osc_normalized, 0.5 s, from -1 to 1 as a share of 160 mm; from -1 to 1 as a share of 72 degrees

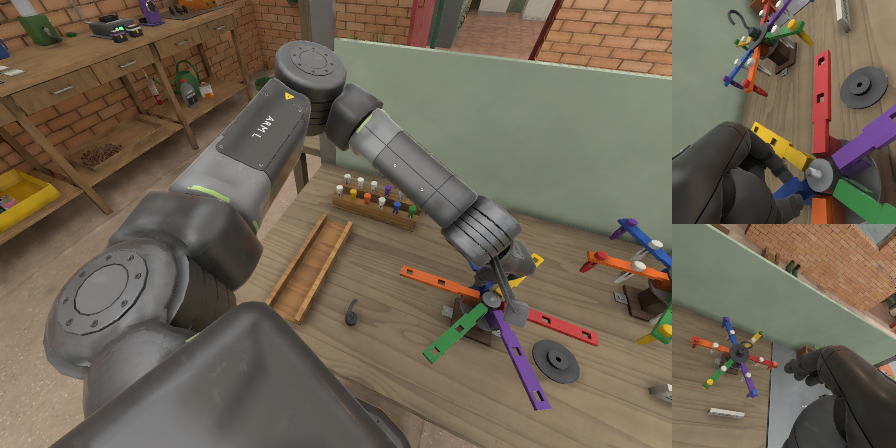R 416 -287 510, 0 0 -100, 100 0 0, 96, tips 15 -12 123, 21 106 124, 4 106 125, -13 107 122, -28 104 102. L 441 40 122, 13 15 -98, -79 61 -1, 3, tips 17 -34 124, 17 -59 125, 7 -45 63, -11 -43 56, -22 -42 51. Base. Head 45 48. Camera 58 54 588, 45 47 -75, 71 -71 -2

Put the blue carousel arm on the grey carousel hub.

[-0.002, 0.001, 0.001, 0.000, 0.000, 0.000, -1.00, 0.000, 0.000, 0.000, 0.000, 0.000, 0.000, 0.000, 0.000, 0.000, 0.000, 0.000, 0.000, 0.000, 0.000, 0.000, -0.003, -0.001, -0.084, 0.000, 0.000, 0.000, 1.00, 0.000, 0.000, 0.000, 0.000, 0.000, 0.000, 0.000, 0.000, 0.000, 0.000, 0.000, 0.000, 0.000, 0.000, 0.000, 0.000, 0.000, 0.000, 0.000, 0.000]
